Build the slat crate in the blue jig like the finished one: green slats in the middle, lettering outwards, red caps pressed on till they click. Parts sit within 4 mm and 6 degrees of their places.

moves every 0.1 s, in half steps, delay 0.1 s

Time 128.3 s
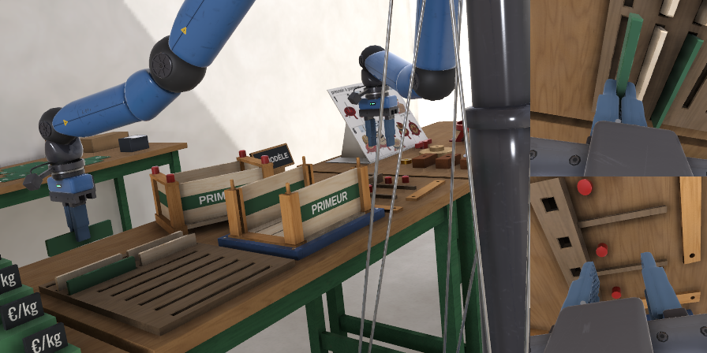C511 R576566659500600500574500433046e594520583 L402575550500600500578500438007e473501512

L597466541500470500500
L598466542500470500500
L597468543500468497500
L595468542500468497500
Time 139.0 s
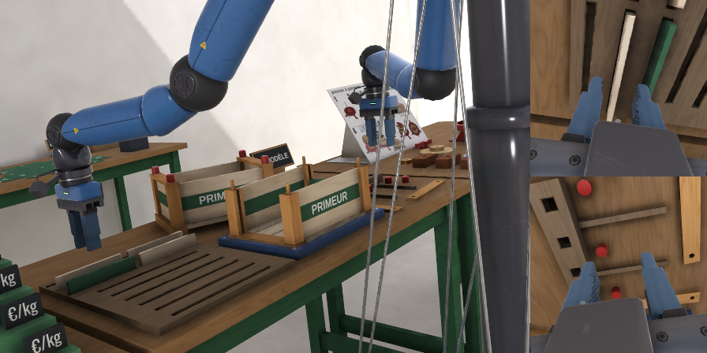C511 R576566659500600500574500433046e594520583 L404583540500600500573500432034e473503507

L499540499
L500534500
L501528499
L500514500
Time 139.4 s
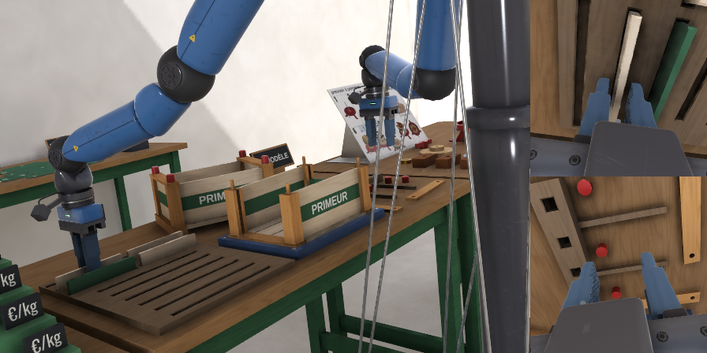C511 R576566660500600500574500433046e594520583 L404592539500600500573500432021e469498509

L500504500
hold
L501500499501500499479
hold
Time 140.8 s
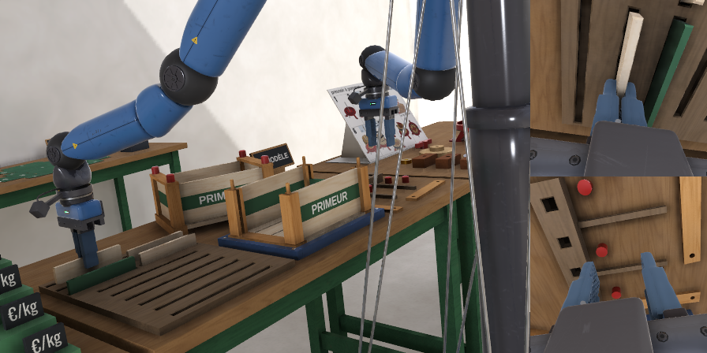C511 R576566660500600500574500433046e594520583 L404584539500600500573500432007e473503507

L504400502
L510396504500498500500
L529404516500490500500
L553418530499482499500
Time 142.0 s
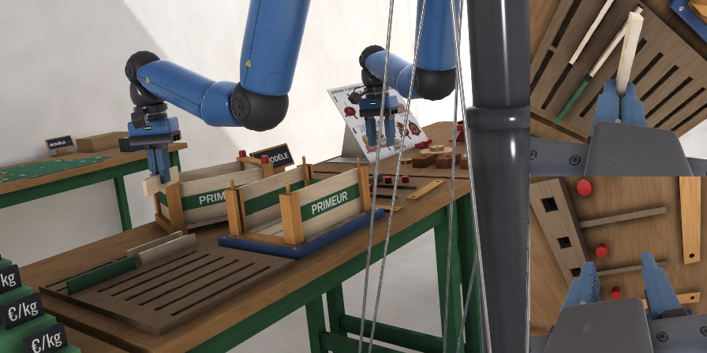C511 R576566659500600500574500433046e594520583 L448554563499600500598501478007e502516507

L598500551500466497500
L598500551500466497500
L598500551500466500500
L599500552500466500500
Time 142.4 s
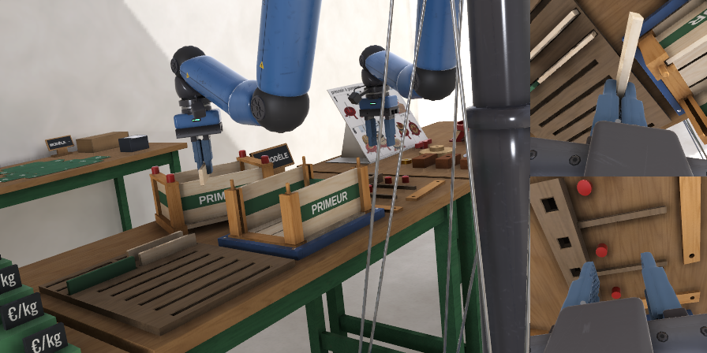C511 R576566660500600500574500433046e594520583 L470554574499600500600501504007e510518508

L599500552501466499500
L598500553501466499500
L596500552501466499500
L598500551501466499500
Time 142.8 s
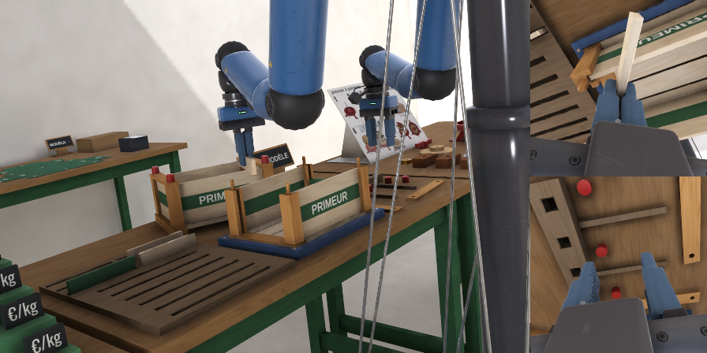C511 R576566659500600500574500433046e594520583 L492555585499600500595501530007e516517512

L599500552501466499500
L598498553501466499500
L596498552501466499500
L598500551499466499500
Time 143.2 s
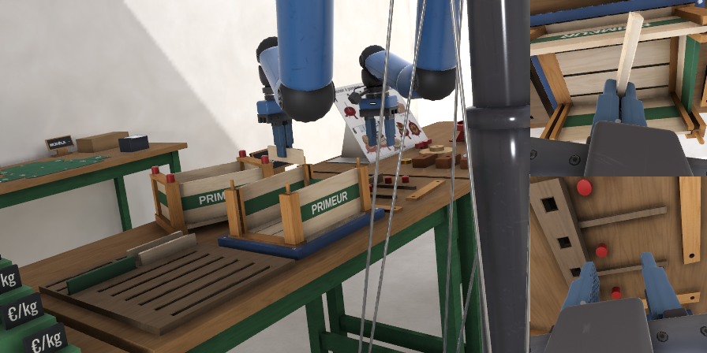C511 R576566660500600500574500433046e594520583 L514555597499600500584500554007e522515520

L594500549499466499500
L585498546501470499500
L563502534503478500500
L540506522503486500500
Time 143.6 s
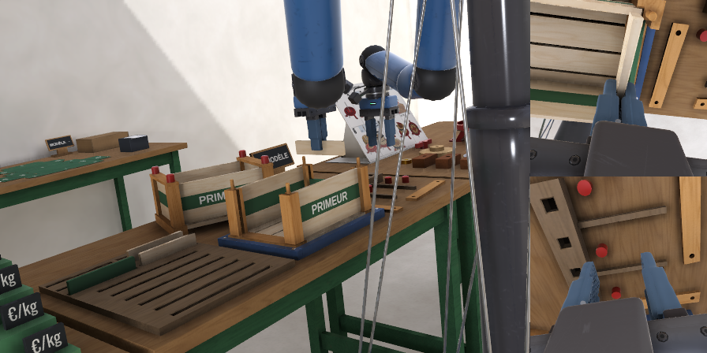C511 R576566660500600500574500433046e594520583 L532555607499600500570501571007e528511528

L520504509501492499500
hold
hold
hold
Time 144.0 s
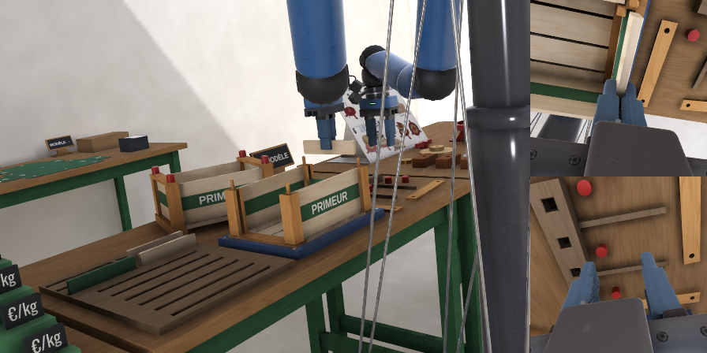C511 R576566659500600500574500433046e594520583 L535556608500600501568500574007e529510529

L500504500501500501500
L499508501504500504500
L500512500504500504500
L500514500504500504500
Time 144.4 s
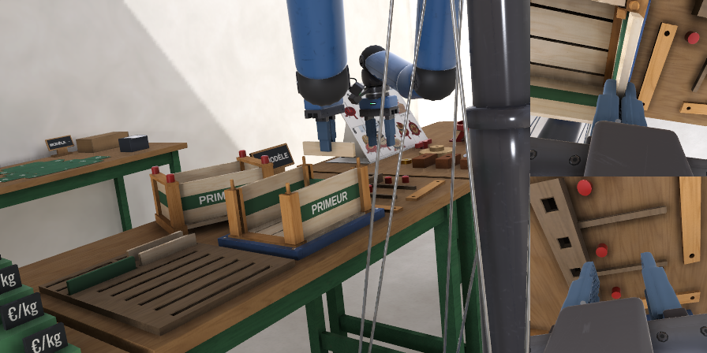C511 R576566660500600500574500433046e594520583 L535557608498600502568500574007e529510528

L499516499
L500516497503500503500
L501516499
L500516500
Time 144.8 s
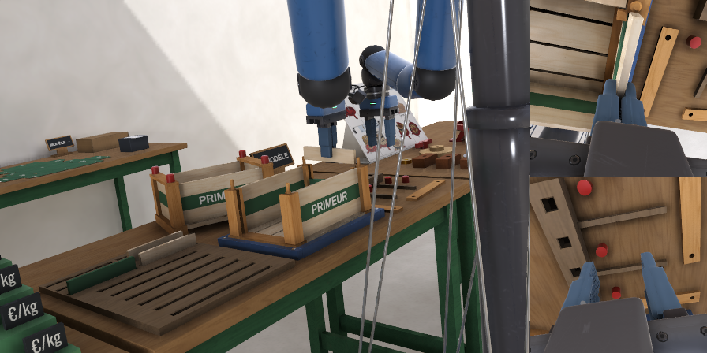C511 R576566660500600500574500433046e594520583 L535561608495600505567500574007e529512526

L501510499
L503504497
L503502497
L501502499
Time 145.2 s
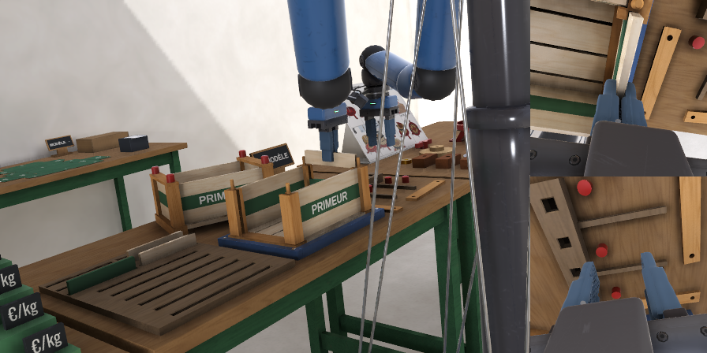C511 R576566660500600500574500433046e594520583 L535563608496600505567500574007e530512526

L501504499497500497500
L500506500496500496500
L499510501496500496500
L499512501494500494500
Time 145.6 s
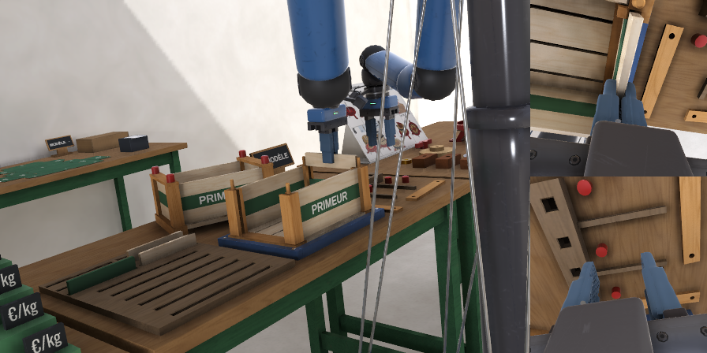C511 R576566660500600500574500433046e594520583 L535564608498600502567500574007e529511527

L499508501
hold
hold
hold
L500514500
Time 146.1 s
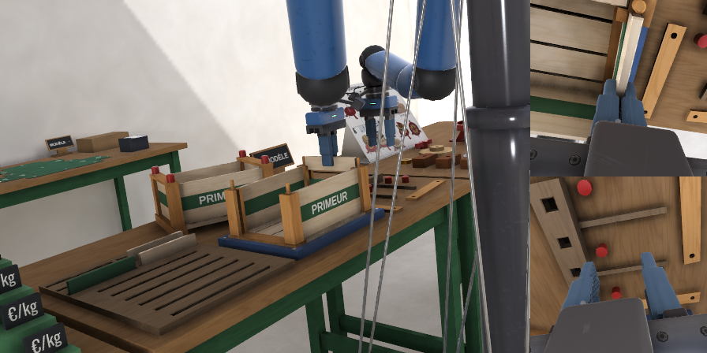C511 R576566660500600500574500433046e594520583 L535566608500600500567500574007e529511528

L500528500
L499528499
L500520500
L500510500
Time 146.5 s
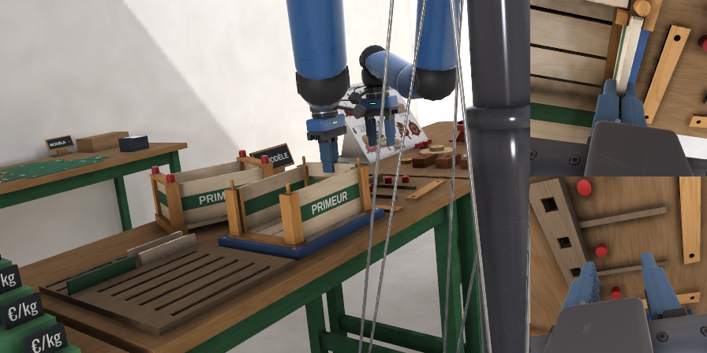C511 R576566660500600500574500433046e594520583 L535571608500600500567500574007e529511528

hold
hold
L500500500500500500527
hold
hold
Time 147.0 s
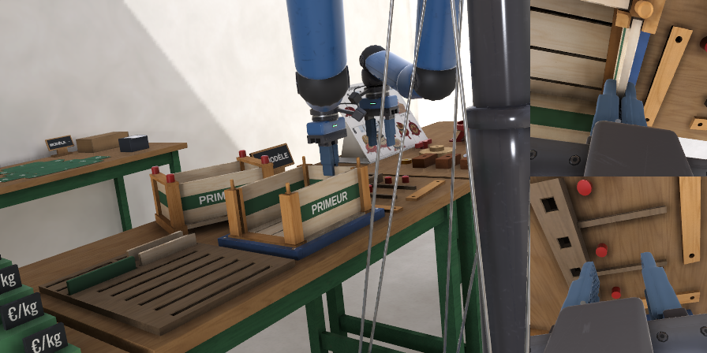C511 R576566659500600500574500433046e594520583 L535571608500600500567500574007e529511528

hold
hold
hold
hold
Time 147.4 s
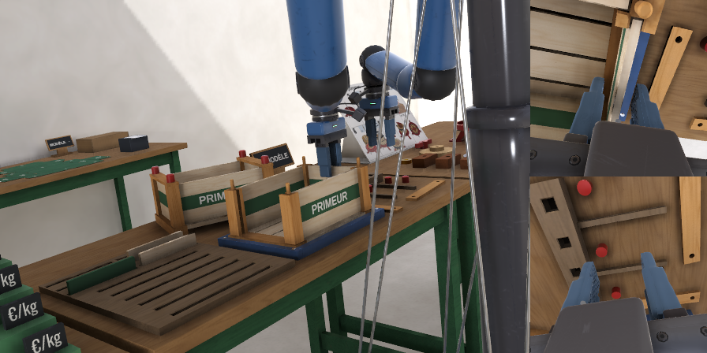C511 R576566660500600500574500433046e594520583 L535571608500600500567500574034e529511528

hold
L500486500
L500462500
L487448495500506500500
L463444491500518500500
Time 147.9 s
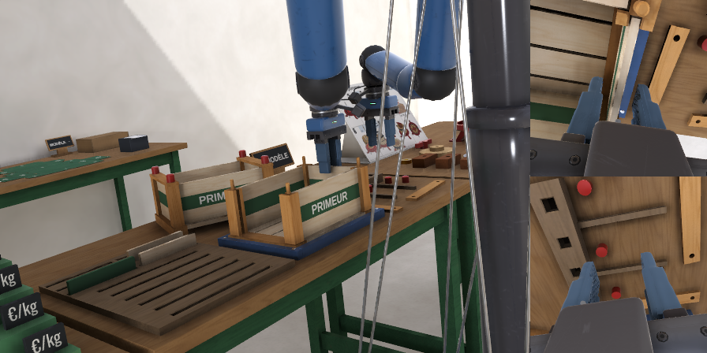C511 R576566660500600500574500433046e594520583 L535566608500600501568500573034e528511528

L434456486499528499500
L409480479497538500500
L394498476499546501500
L390500477500548500500
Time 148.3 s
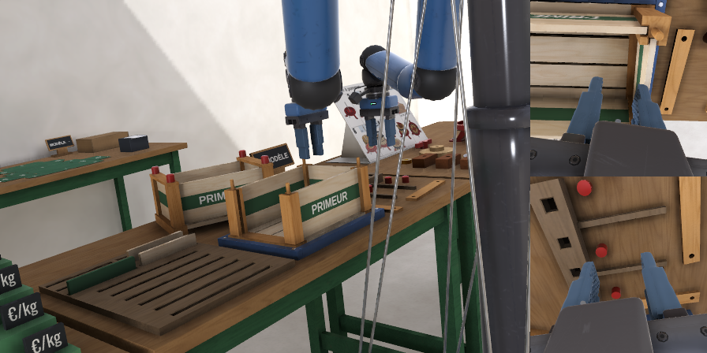C511 R576566659500600500574500433046e594520583 L518559604500600500584500554034e522512525

L393500475500548500500
L395500470499548501500
L398500468500548503500
L398498465501548501500
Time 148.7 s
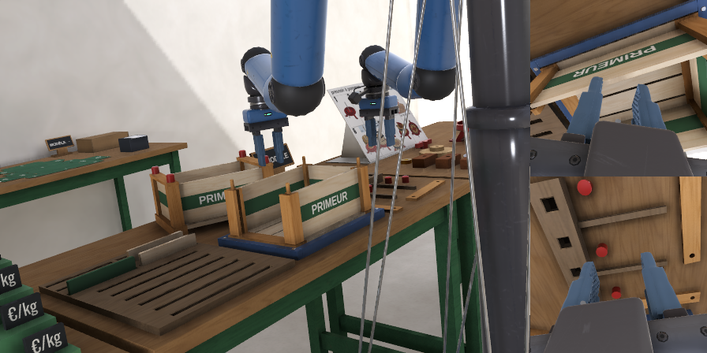C511 R576566660500600500574500433046e594520583 L494559598500600500598500520034e513513522

L398500459500548500500
L401502454499548501500
L404506451499548501500
L407512445500548500500
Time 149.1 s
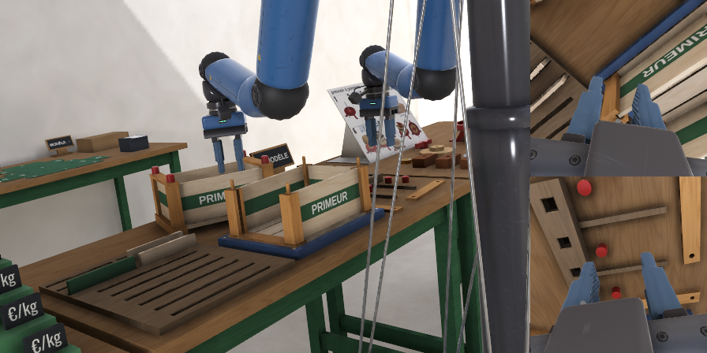C511 R576566660500600500574500433046e594520583 L472559589500600500599500484034e506514518

L412524440501548501500
L421534434500546503500
L428540433499542501500
L435544435500538500500
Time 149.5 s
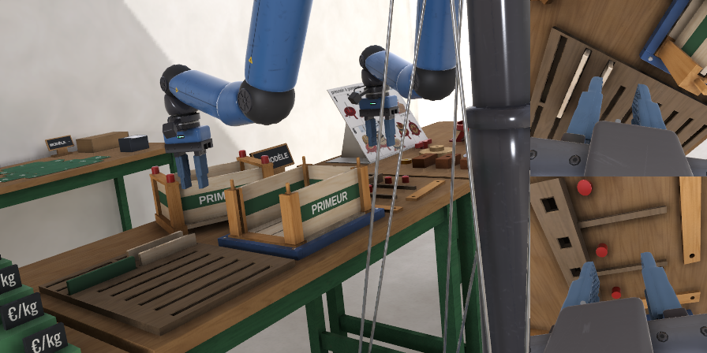C511 R576566659500600500574500433046e594520583 L452565575500600500587500450034e501515512

L448540445500532500500
L463528461500524503500
L478516477500514503500
hold
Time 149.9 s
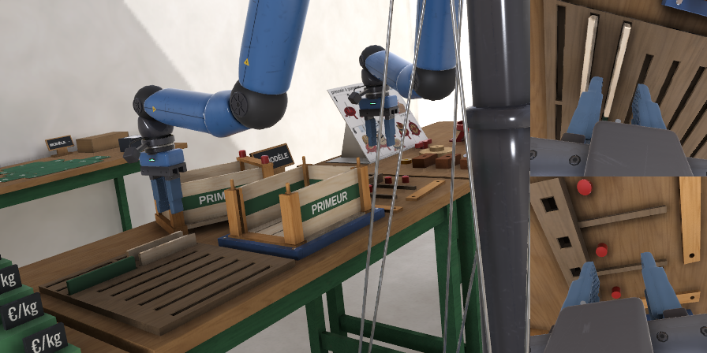C511 R576566659500600500574500433046e594520583 L442573564500600500574500433034e499515508

L499500499
hold
hold
L497518497
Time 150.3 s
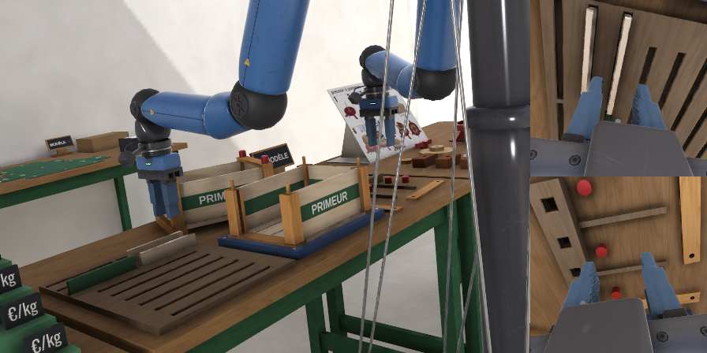C511 R576566660500600500574500433046e594520583 L441573564500600500573500432034e499515508

L494538494
L493552493
L493556493500500500487
L496552496
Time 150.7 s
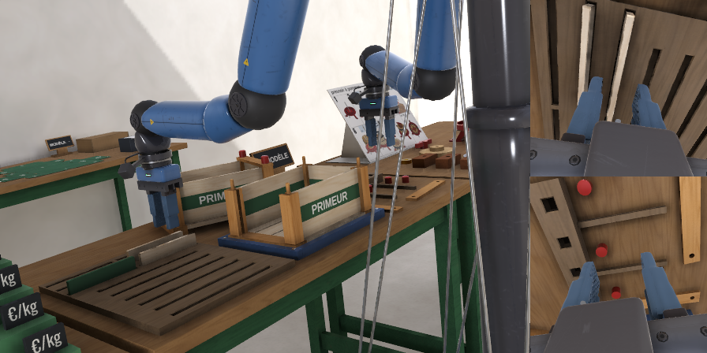C511 R576566659500600500574500433046e594520583 L440583562500600500573500432034e498515508

L499542499
L499534499
L500526500
L500514500
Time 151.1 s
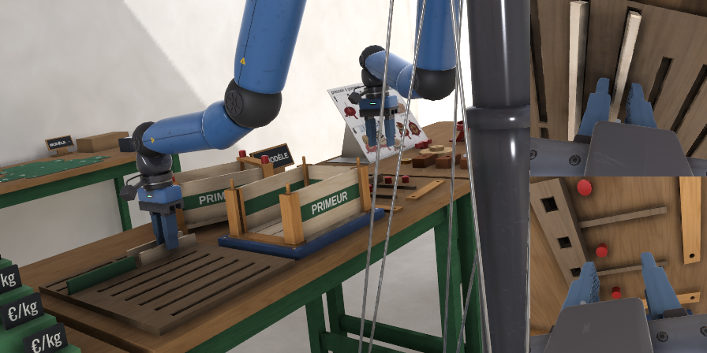C511 R576566660500600500574500433046e594520583 L440592562500600500573500432021e496514509

L500504500
hold
L501500499500500500479
hold
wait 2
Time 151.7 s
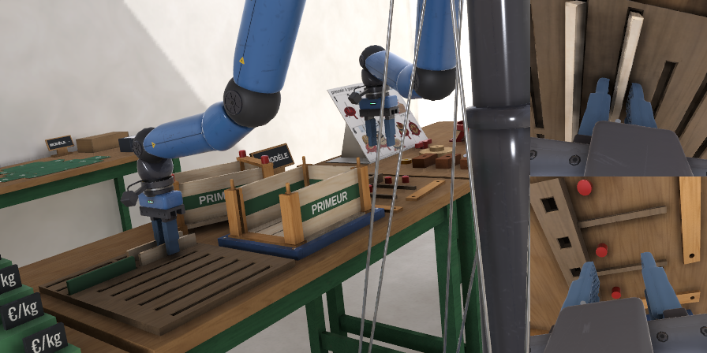C511 R576566659500600500574500433046e594520583 L440593562500600500573500432021e496514509

hold
hold
hold
hold
R500494500e500494500 L500494500e499494501
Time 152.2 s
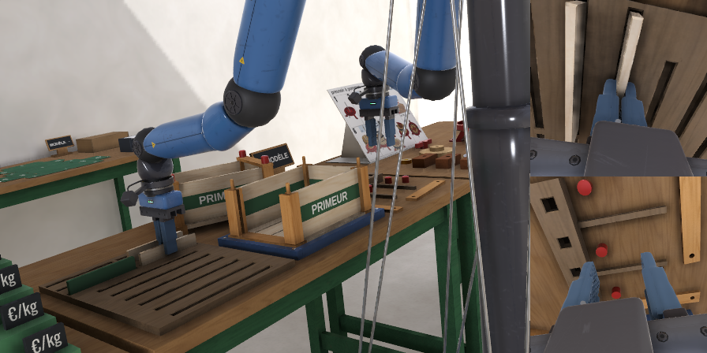C511 R576566660500600500574500433046e594520583 L440593562500600500573500432007e496514509

R500482500e500482500 L500482500e499482501
R500472500e500470500 L500470500e499470501
R501470499e500468500 L500470500e499468501
R501480499e500480500 L500480500e499478501
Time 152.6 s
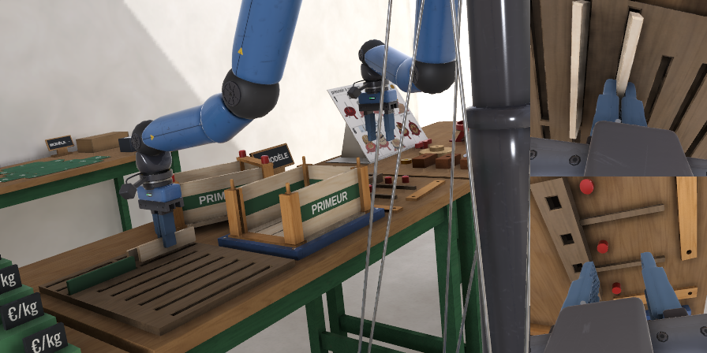C511 R576561660500600500574500433046e594515583 L439588562500600500573500432007e496509509

hold
hold
L500500500
hold
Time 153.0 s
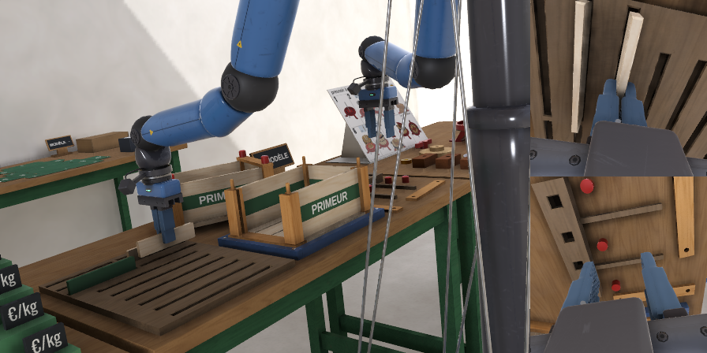C511 R576560660500600500574500433046e594514583 L439587562500600500573500432007e496508509

hold
L516480499500488500500
L531460498500474500500
L547442500500462500500
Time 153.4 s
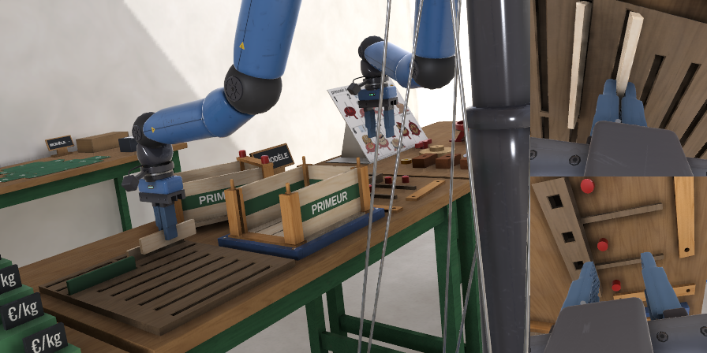C511 R576560660500600500574500433046e594514583 L443583562500600500580500439007e500510507

L558428500500452500500
L564420500500446500500
L565416499500442497500
L568420499500442497500
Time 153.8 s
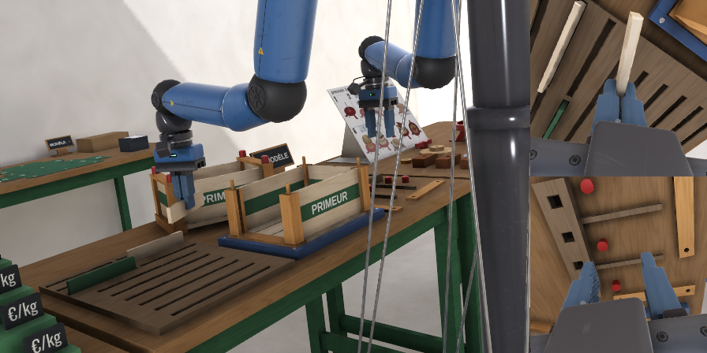C511 R576560659500600500574500433046e594514583 L456565562499600501597501476007e509513501

L569428500499440499500
L571450499499438499500
L574470499499436499500
L575488500500436497500
